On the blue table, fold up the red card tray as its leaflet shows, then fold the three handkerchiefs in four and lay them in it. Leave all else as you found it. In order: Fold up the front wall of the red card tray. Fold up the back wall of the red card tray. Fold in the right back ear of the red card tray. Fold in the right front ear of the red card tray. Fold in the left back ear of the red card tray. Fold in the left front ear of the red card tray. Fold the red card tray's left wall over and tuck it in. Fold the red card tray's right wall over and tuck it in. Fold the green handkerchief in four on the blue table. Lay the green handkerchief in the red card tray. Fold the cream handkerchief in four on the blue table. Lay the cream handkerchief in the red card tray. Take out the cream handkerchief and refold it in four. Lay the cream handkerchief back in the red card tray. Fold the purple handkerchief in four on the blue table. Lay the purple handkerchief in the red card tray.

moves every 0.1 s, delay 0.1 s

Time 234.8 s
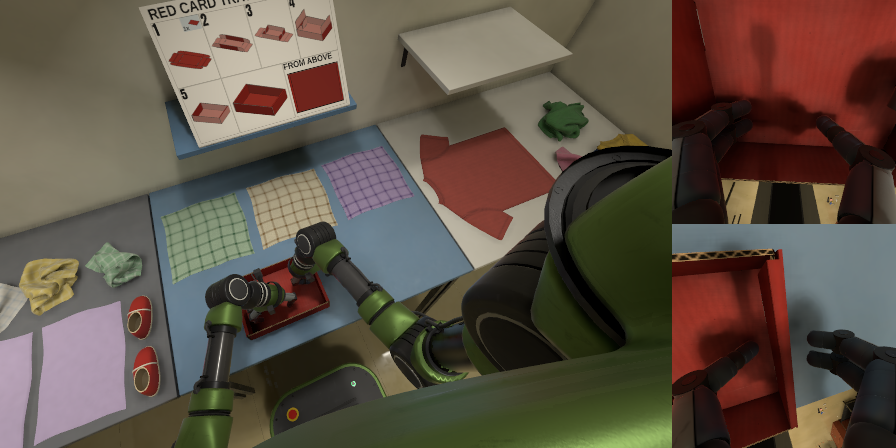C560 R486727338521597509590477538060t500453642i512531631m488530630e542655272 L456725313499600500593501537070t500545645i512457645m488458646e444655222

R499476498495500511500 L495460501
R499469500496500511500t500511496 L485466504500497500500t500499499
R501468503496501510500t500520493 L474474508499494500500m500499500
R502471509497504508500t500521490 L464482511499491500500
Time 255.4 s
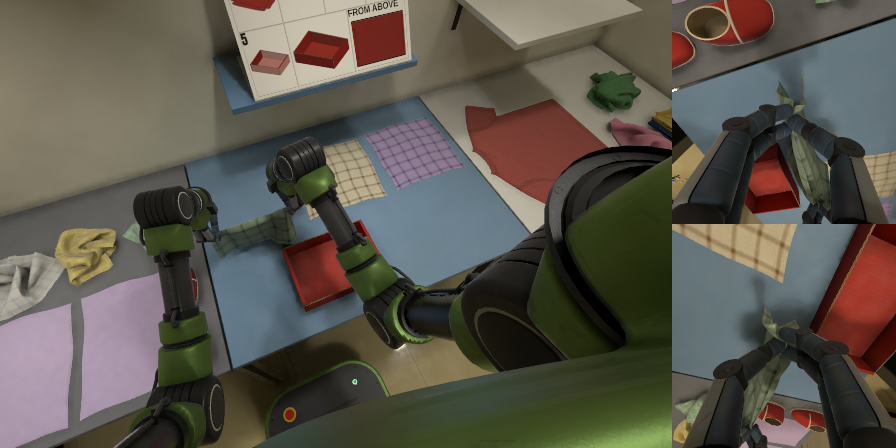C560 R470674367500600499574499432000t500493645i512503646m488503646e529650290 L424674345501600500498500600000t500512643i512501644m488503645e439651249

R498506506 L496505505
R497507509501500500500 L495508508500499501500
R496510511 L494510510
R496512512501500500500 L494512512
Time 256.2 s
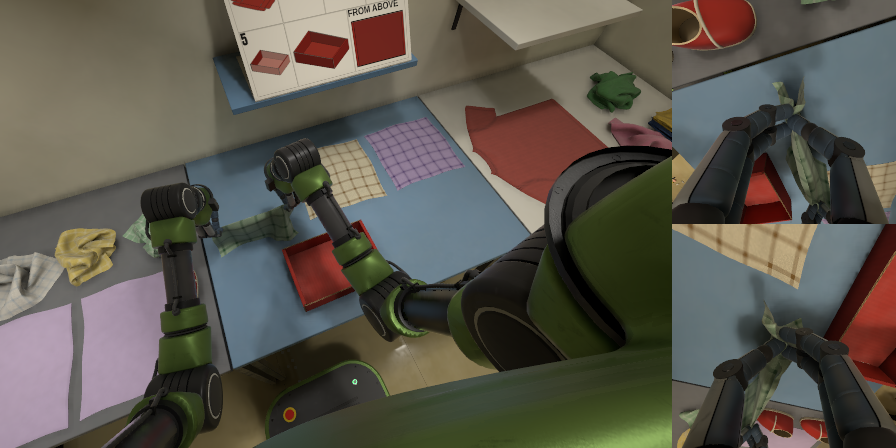C560 R466682374500600500573500432000t500493645i512503646m488503646e527649294 L421682353500600499498501600000t500512643i512501644m488503645e438649254

R496514513 L493514512
R496514514 L493514513
R495514514 L493514513
R495514513 L493514513
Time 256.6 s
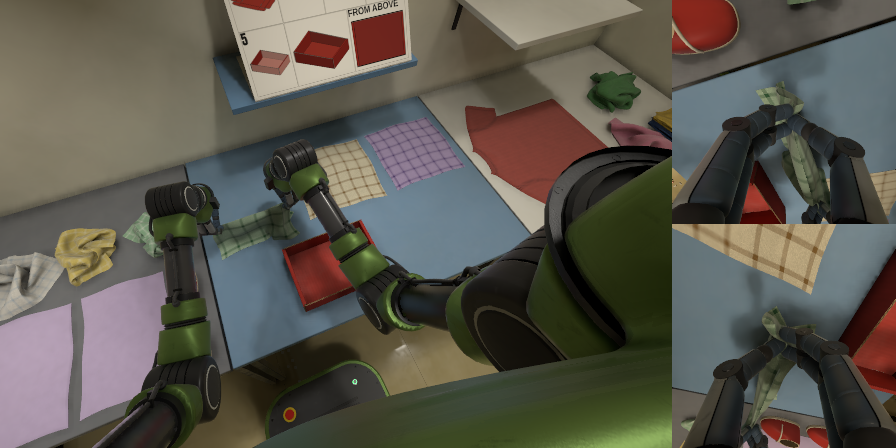C560 R464687379500600500573500432000t500493645i512503646m488503646e525648297 L419687358500600499498501600000t500512643i512501644m488503645e437648257

R495514513 L493514512
R496514513 L493513512
R496514513 L493514512
R496514513 L493514512
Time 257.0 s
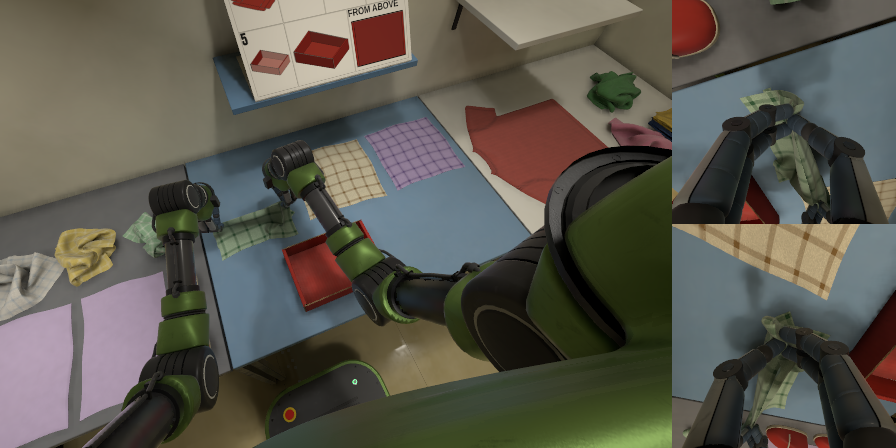C560 R462692384500600500573500432000t500493645i512503646m488503646e523646300 L417692362500600499498501600000t500512643i512501644m488503645e436646261

R496513514 L493514513
R496514514 L493514513
R496514514 L493514512
R495514513 L492513512
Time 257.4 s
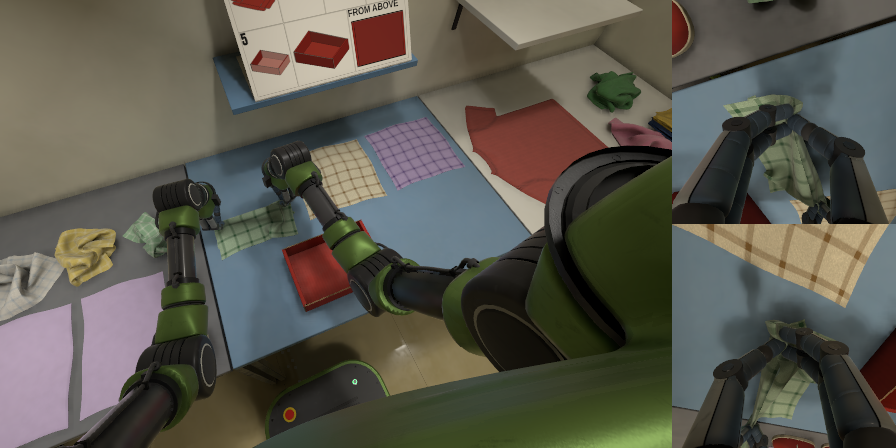C560 R460697388500600500573500432000t500493645i512503646m488503646e521644304 L415697367500600499498501600000t500512643i512501644m488503645e435644265

R495513514 L492513512
R495512514 L492512513
R496510513 L493511512
R496508512 L493508512
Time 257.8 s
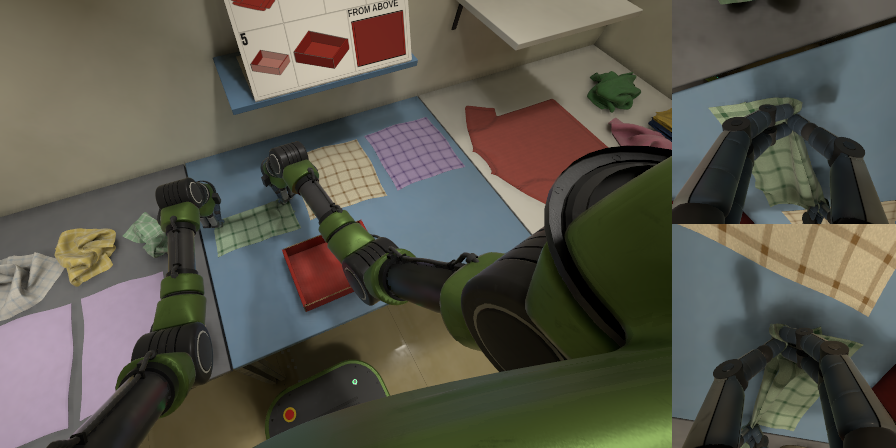C560 R458701393500600500573500432000t500493645i512503646m488503646e519641308 L413702371500600499498501600000t500512643i512501644m488503645e434642269

R497506510 L494506509
R499504507 L495503506
R500503504 L497502503
L498500501
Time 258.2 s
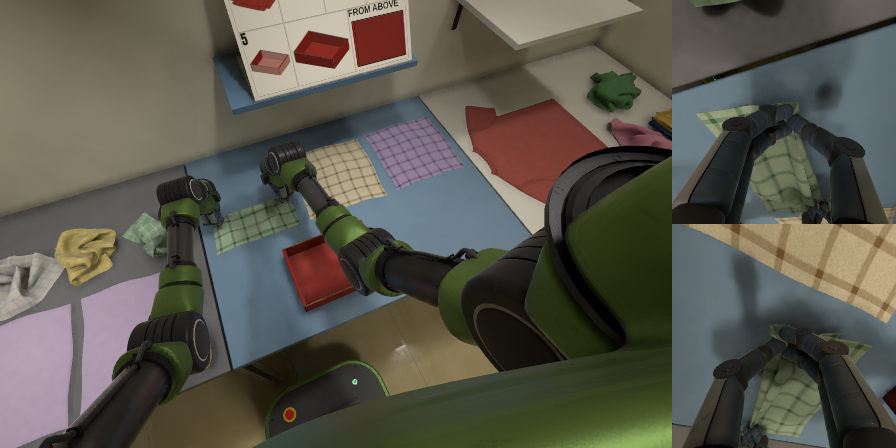C560 R457704396500600500573500432000t500493645i512503646m488503646e517639311 L411704374500600499498501600000t500512643i512501644m488503645e432639273

hold
hold
R502499500
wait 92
R503495498 L500495497500501500500
R504490495501499500500 L501490495500502500500
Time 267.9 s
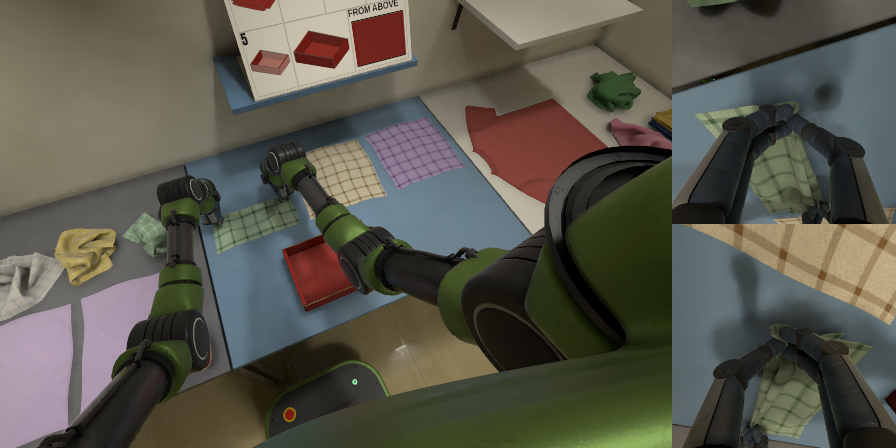C560 R457704396500600500573500432000t500493645i512503646m488503646e517638312 L411704374500600500498500600000t500512643i512501644m488503644e432639273

R505483492501497500500 L502482491500503501500
R506476489500496499500 L503476489501504501500
R508470485500496499500 L505470485t500480490
R509466483i500480489 L507466482500502500500
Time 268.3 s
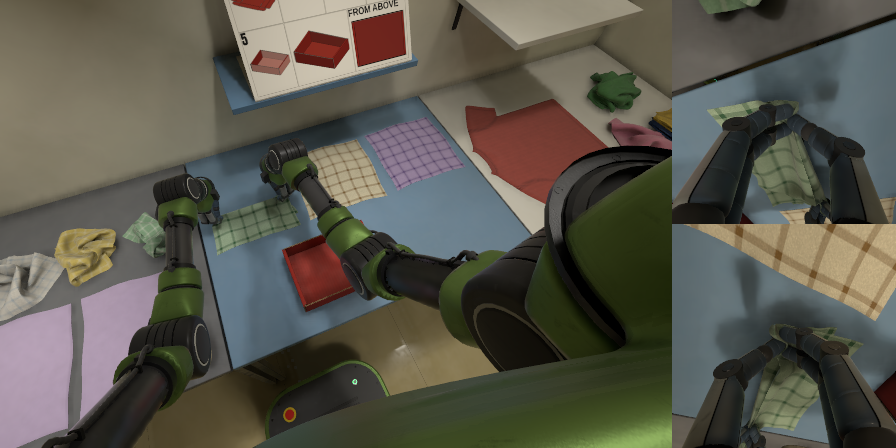C560 R458698393500600500576500434000t500493645i512503646m488503646e519641308 L412698372499600500501500600000t500512643i512501644m488503644e433641269

R510464481 L508464480
R510464480 L508463480
R510464480 L508464480
R510464480 L508463480
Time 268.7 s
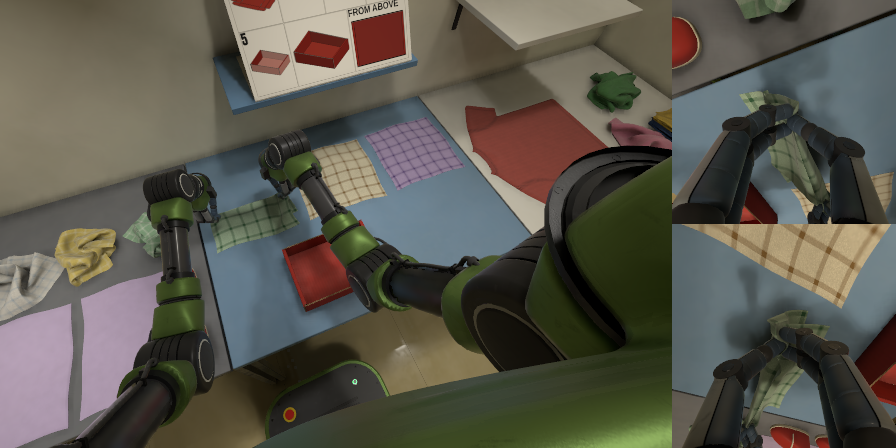C560 R461687388500600501577501436000t500493645i512503646m488503646e521644304 L415687366500600500503500600000t500512643i512501644m488503645e435644265

R510464480 L508464479
R510463480 L508463480
R509463481 L507463480
R509463482 L507463482
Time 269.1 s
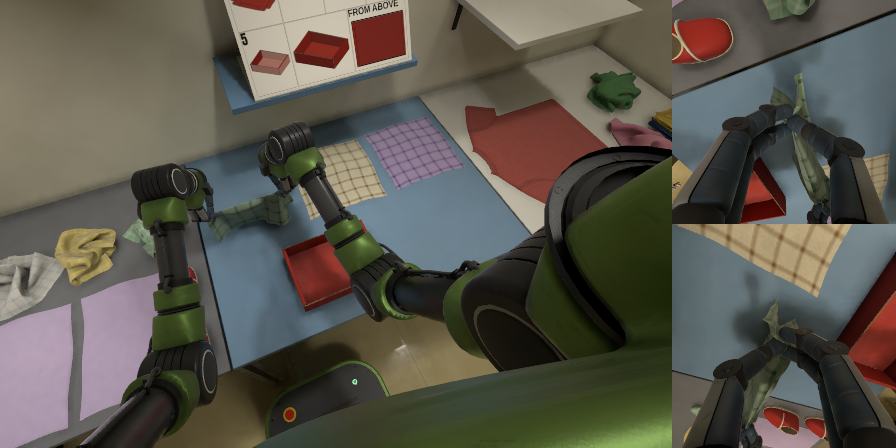C560 R464673380500600501577501436000t500493645i512503646m488503646e523646300 L418673359500600501503499600000t500512643i512501644m488503645e436646261

R508465484 L506465484
R507468487 L505468486
R506475490 L504475489
R505481493 L503481492
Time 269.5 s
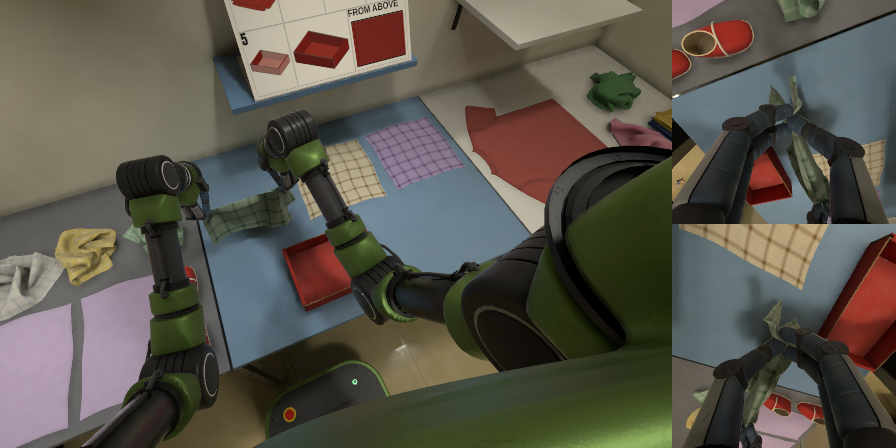C560 R466663376500600501577501436000t500493645i512503646m488503646e523646300 L420663354500600500503500600000t500512643i512501644m488503645e436646261

R503489495
hold
hold
L500498499
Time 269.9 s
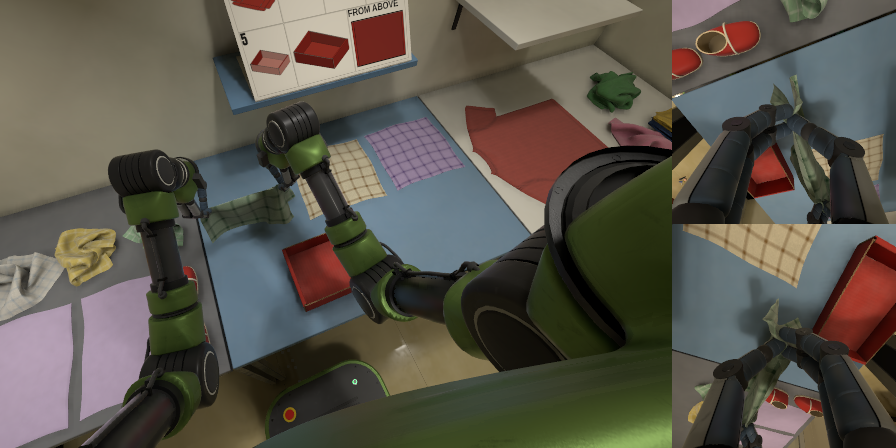C560 R467658374500600500577500436000t500493645i512503646m488503646e523646300 L421659353500600500503500600000t500512643i512501644m488503645e436646261

hold
hold
B500498500
B499493500
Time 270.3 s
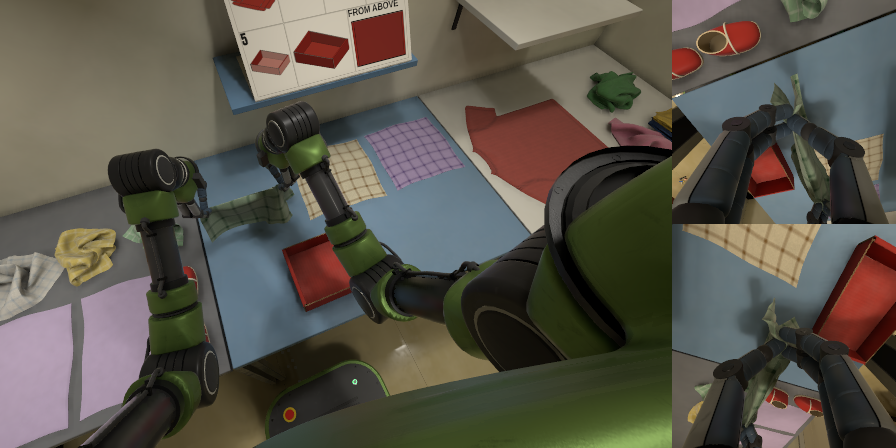C560 R467658374500600500577500436000t500493645i512503646m488503646e523646301 L421658353500600500503500600000t500512643i512501644m488503645e437646262

L500499499 B498485500
B497476500
B496467500
B495460500
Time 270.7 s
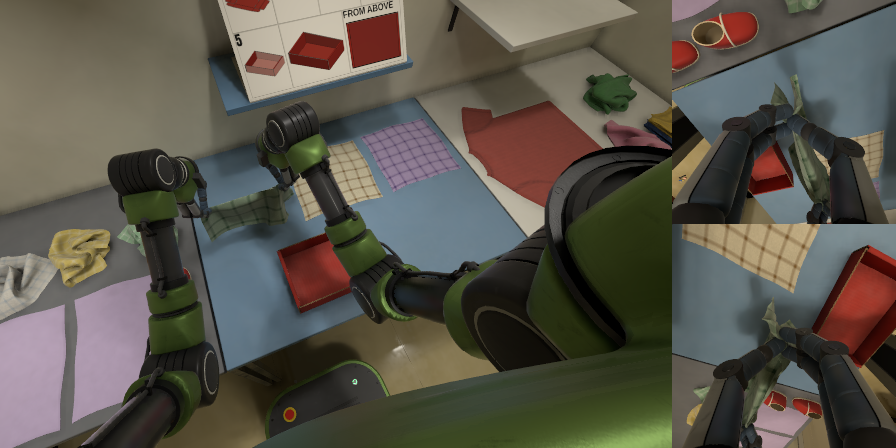C560 R468658374501600501577500436000t500493645i512503646m488503646e526646302 L422658353500600500503500600000t500512643i512501644m488503645e440646263

B495453499
B494447499
B493442500
B492438500
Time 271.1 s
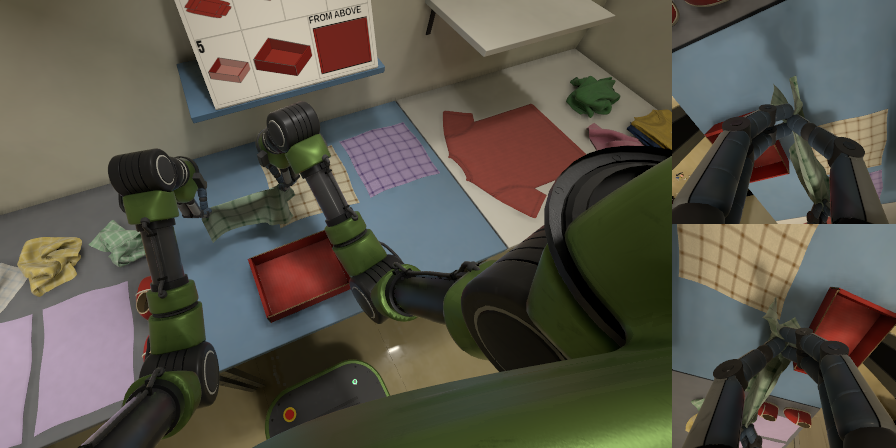C560 R467658374500600500577500436000t500493645i512503646m488503646e526646302 L421658353500600500503500600000t500512643i512501644m488503645e440646263

B492435500
R503499500 B492433500
B492432499
B492433499
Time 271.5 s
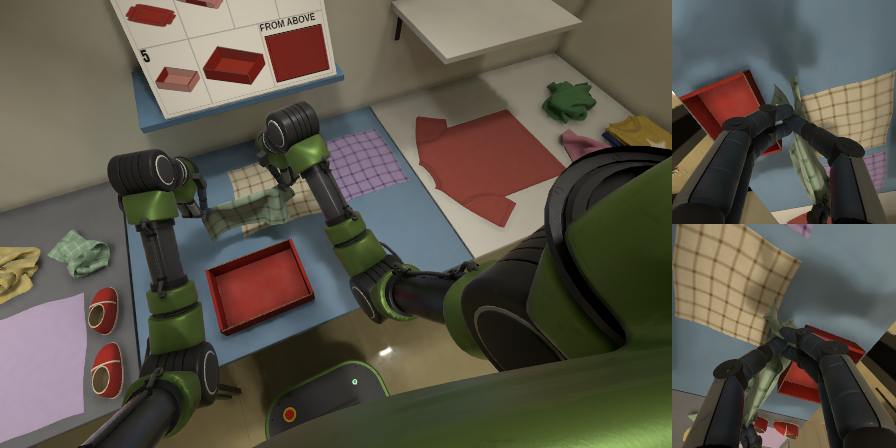C560 R467658374500600500577500436000t500493645i512503646m488503646e526646302 L421658353500600500503500600000t500512643i512501644m488503645e440646263

B493435500
B493438500
B493442499
B494447499
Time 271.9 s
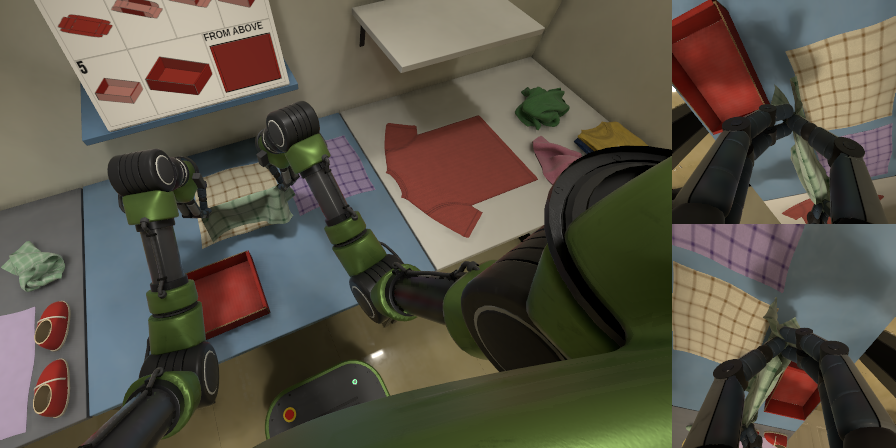C560 R466658374500600500577500436000t500493645i512503646m488503646e525646301 L421658352500600500503500600000t500512643i512501644m488503645e439646262

B495453500
B495461500
B496468500
B497476500
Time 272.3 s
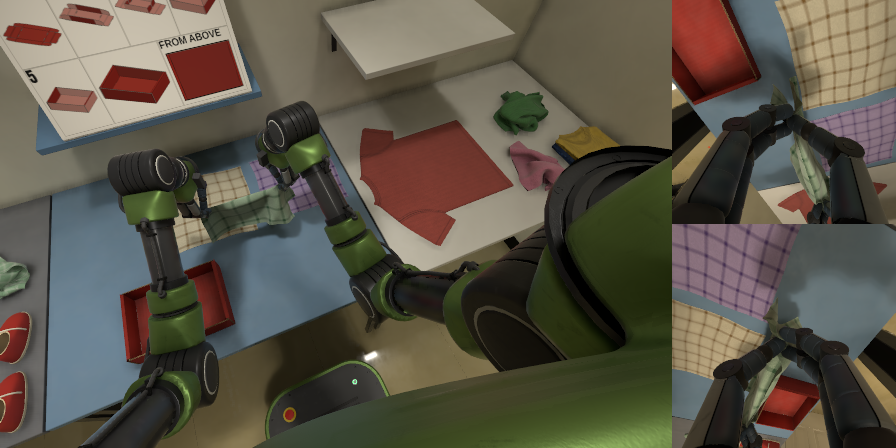C560 R466658374500600500577500436000t500493645i512503646m488503646e521646300 L420658352499600500503500600000t500512643i512501644m488503645e435646261

B498485500
B499494500
hold
hold
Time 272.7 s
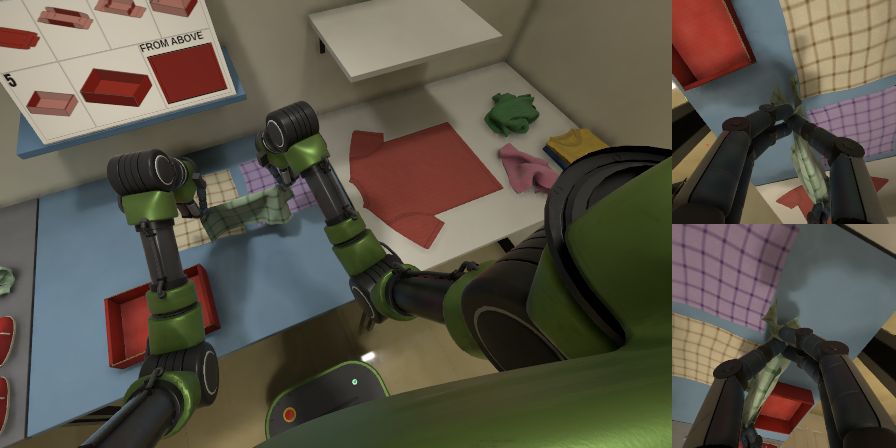C560 R466658374500600500577500436000t500493645i512503646m488503646e521646300 L420658352499600500503500600000t500512643i512501644m488503645e435646261

hold
hold
hold
R501499499 L501499499
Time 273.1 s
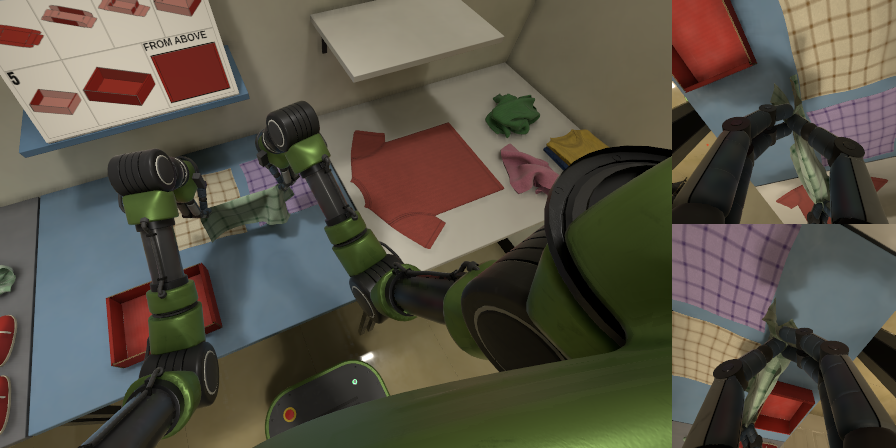C560 R467658374500600500577500436000t500493645i512503646m488503646e523646301 L421658353500600500503500600000t500512643i512501644m488503645e437646262

R500499499
hold
hold
hold
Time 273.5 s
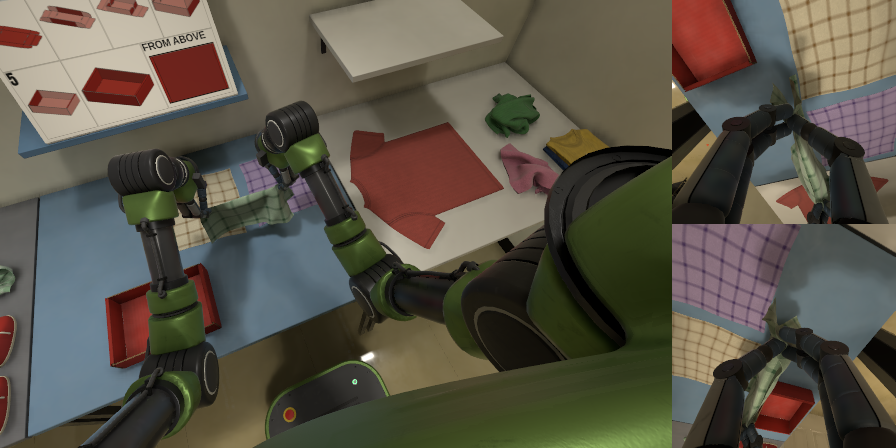C560 R466658374500600500577500436000t500493645i512503646m488503646e522646301 L421658352500600500503500600000t500512643i512501645m488503645e436646261

hold
hold
hold
hold
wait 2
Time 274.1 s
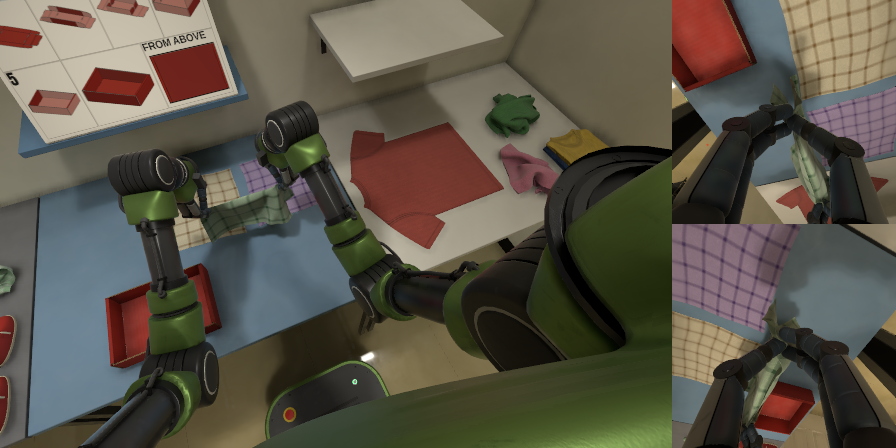C560 R466658374500600500577500436000t500493645i512503646m488503646e522646301 L421658352500600500503500600000t500512643i512501645m488503645e436646261

hold
hold
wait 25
R501502499 L500502499
R502505498 L501505498
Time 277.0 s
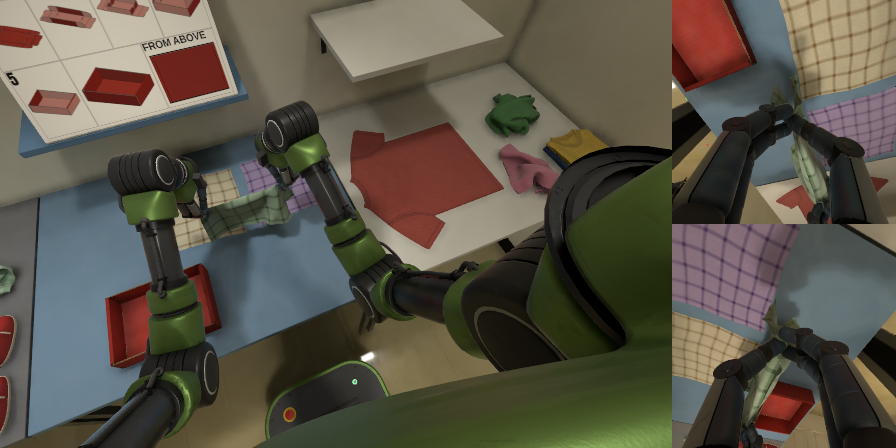C560 R466658374500600500577500436000t500493645i512503646m488503646e522646301 L421658352500600500503500600000t500512643i512501645m488503645e436646261

R502510497500499500500 L501510497500501500500
R502514496 L502513496500502500500
R502518496500498500500 L502517495
R502520496 L502520495500502500500
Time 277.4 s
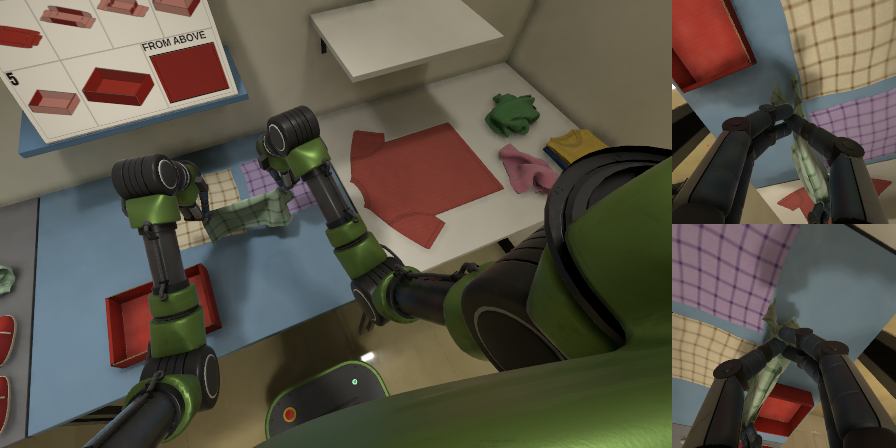C560 R467662373500600500577500436000t500493645i512503646m488503646e524647298 L421662352500600500504500600000t500512643i512501645m488503645e437647259

R503522495500498500500 L502522494500502500500
R503522495 L502522495500502500500
R503522495500498501500 L502522494500502500500
R503521493 L503521493
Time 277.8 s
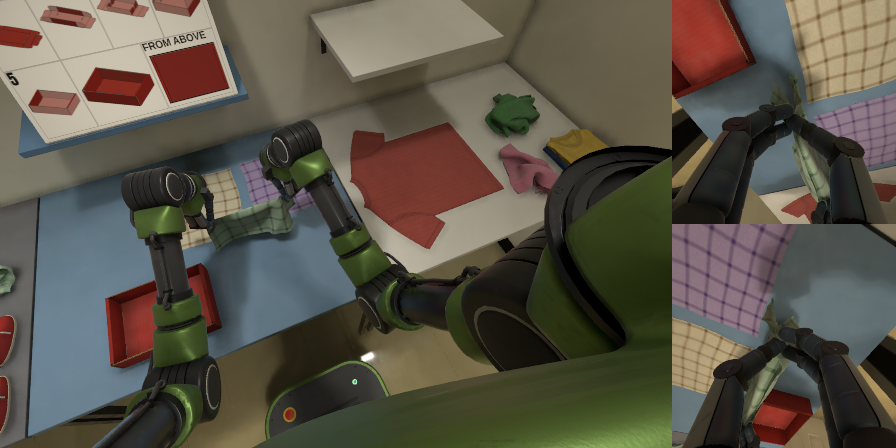C560 R467669372500600500578500438000t500493645i512503646m488503646e526648296 L422669350500600499506501600000t500512643i512501645m488503645e438648256

R504520492 L504519491501501500500
R505519489 L505519488
R506517487 L505517486
R507515485 L506516485
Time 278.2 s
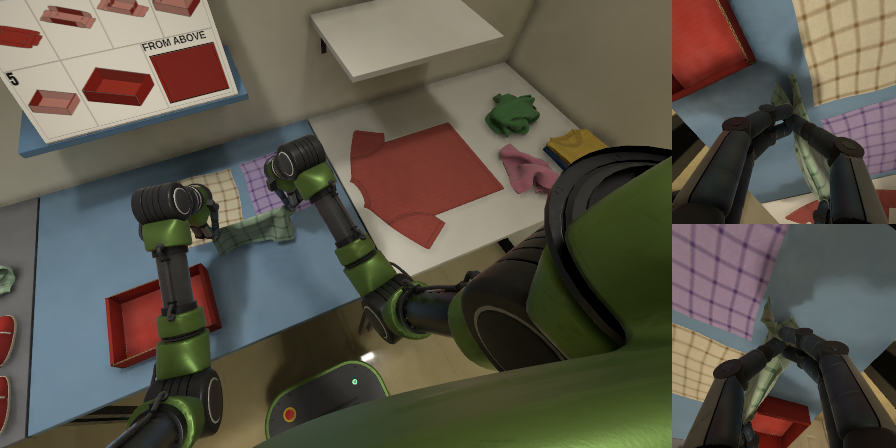C560 R469677369500600500579500439000t500493645i512503646m488503646e529651290 L423677347500600500508500600000t500512643i512501645m488503644e439651249

R508513484 L507513484
R509511482 L508511482
R509509481 L508509480
R509508480 L509508479
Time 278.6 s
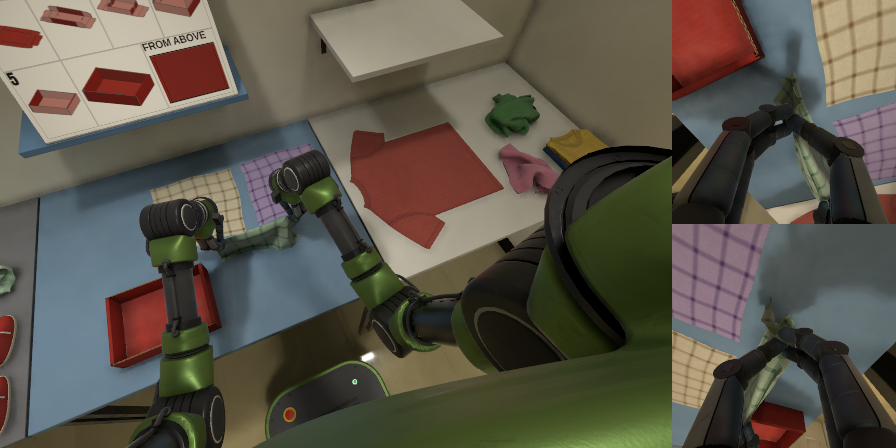C560 R471681364499600500579500439000t500493645i512503646m488503646e532652286 L426681343500600500508500600000t500512643i512501645m488503644e440652244

R509508479 L509507479
R510508479 L509507479
R510509480 L509508480
R509510481 L508510481
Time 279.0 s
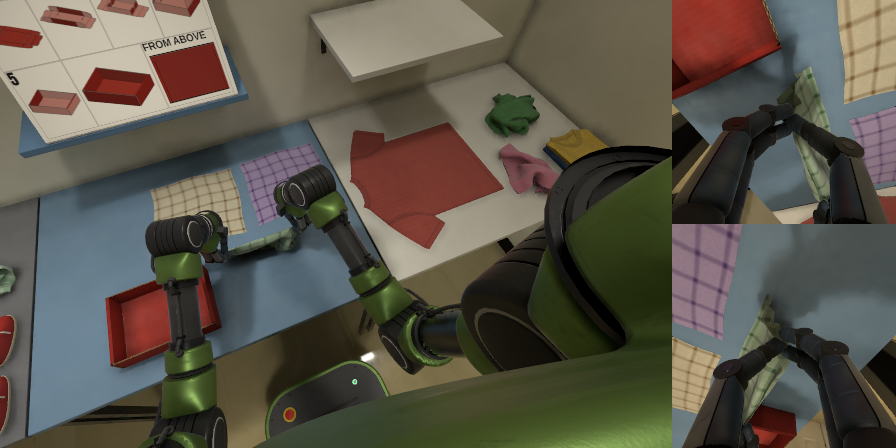C560 R474685357499600500579500439000t500493645i512503646m488503646e538654278 L429685335500600500507500600000t500512643i512501645m488503644e442654235

R508511482 L508511481
R508512482 L508512482
R508513482 L508513482
R508513482 L508513482
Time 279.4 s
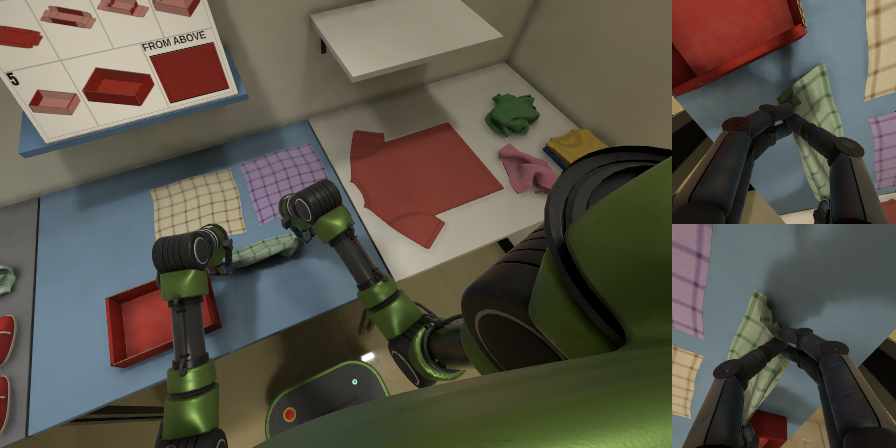C560 R477689351499600500579500439000t500493645i512503646m488503646e542655272 L432689329500600500508500600000t500511643i512501645m488503644e444655228

R509513482 L507514482
R509513482 L507514482
R508513483 L507513482
R508514482 L508513482
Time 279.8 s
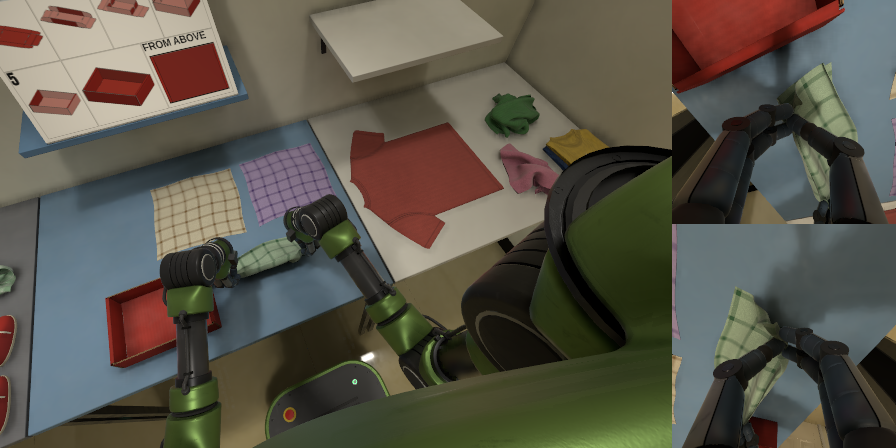C560 R480694345499600500579500439000t500493645i512503646m488503646e546655266 L434694323500600500508500600000t500511643i512501645m488504644e445655220

R508513483 L508513482
R509514482 L508513482
R509513482 L507513482
R508513483 L507513482
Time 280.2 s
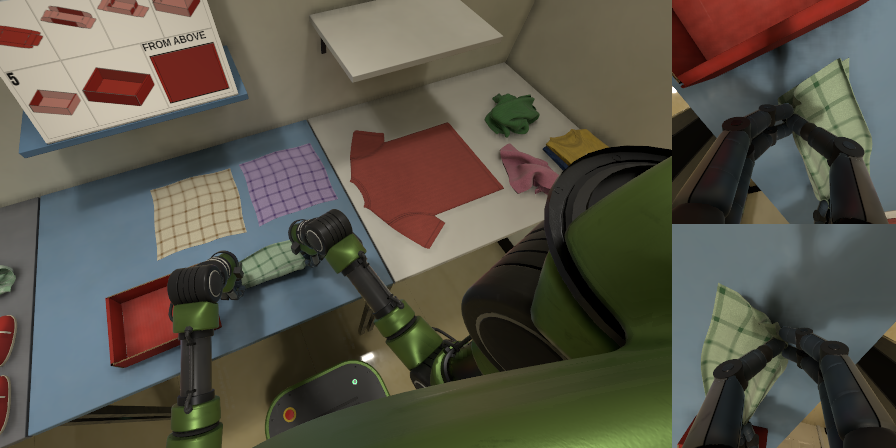C560 R482698340499600500579500439000t500493645i512503646m488503646e550655262 L437698318500600500508500600000t500511643i512501645m488504644e445655215

R508512484 L507512484
R507511486 L506511485
R506508489 L505508489
R504506492 L503506491
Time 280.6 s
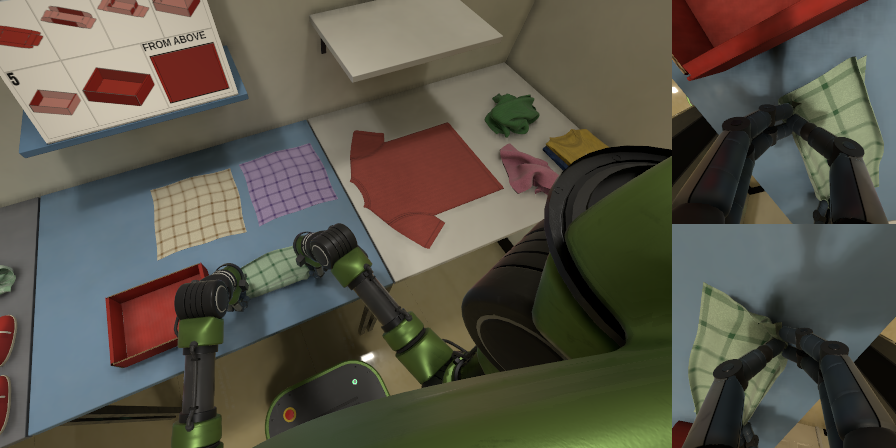C560 R485702334500600500579500439000t500493645i512503646m488503646e554654257 L439702312500600500508500600000t500511643i512501645m488504644e446654209

R502503495 L502503495m500515491
hold
hold
hold
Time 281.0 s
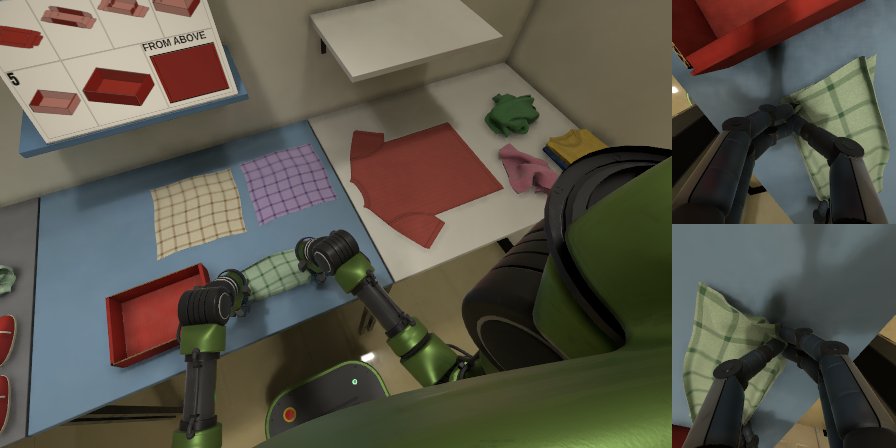C560 R485704332499600500579500439000t500493645i512503646m488503646e556653256 L440704310500600500508500600000t500511643i512501645m488504644e446653207

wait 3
Rt500522487i500485491m500485491 Lt500484493i500510494m500510494
Rt500504495i500502497m500502497 Lt500498499i500494500m500492500
Rt500484500i500514500m500514500 Lt500513502i500477502m500479502
Rt500480501i500522501m500522501 Lt500518503m500474502
Rt500476502i500524502m500524502 Lt500519503i500476501m500475502
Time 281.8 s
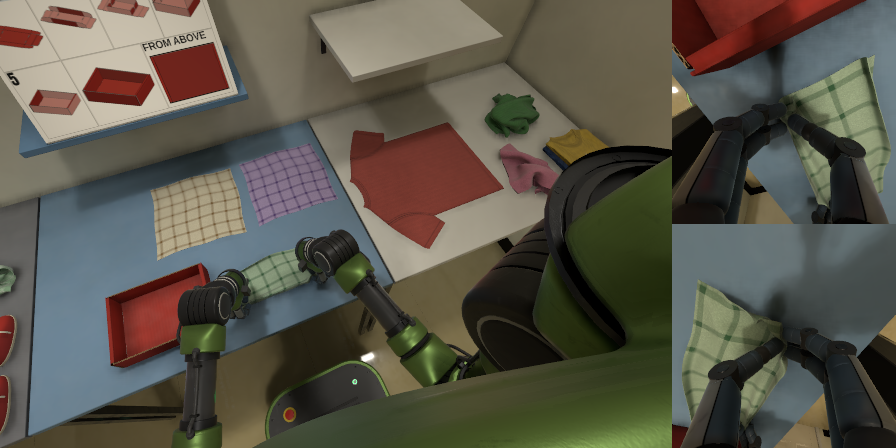C560 R486704332500600500579500439015t500482645i512514646m488514646e556653256 L440704310500600500508500600017t500520644i512485646m488488646e446653207

Rt500488501i500515501m500515501 Lt500509501i500487500m500484501
Ri500506500m500506500
hold
Rt500501500
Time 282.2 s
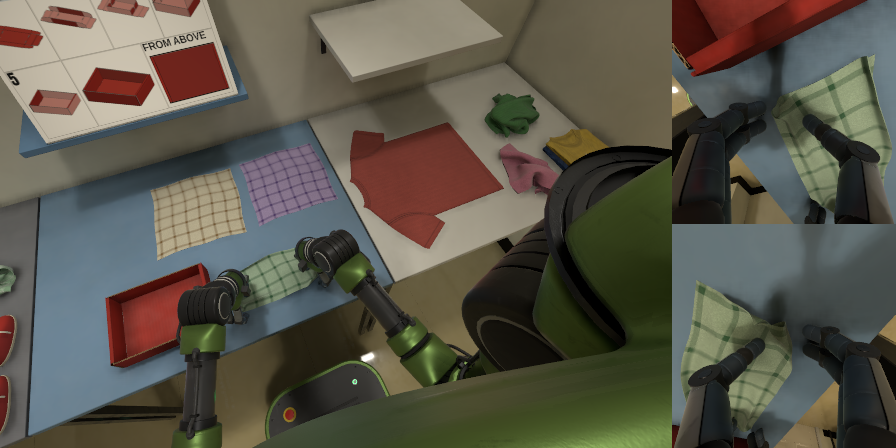C560 R486704332500600500579500439041t500470646i512528647m488528647e556653256 L440704310500600500508500600040t500529645i512472646m488472647e446653207

hold
R501498499 L501498499
R501495498 L501495498
R502490496500499499500 L501490496
R502486495 L502485495500501500500
R502484495501496500500 L501483497499504500500
